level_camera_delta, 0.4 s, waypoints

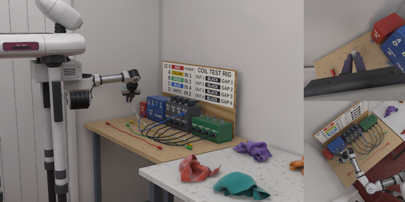R -145 474 2476, -18 76 62, 96 0 27, 13. Base. Camera 617, 0 19 98, 100 0 0

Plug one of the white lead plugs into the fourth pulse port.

R444343491500550500487 B500500500
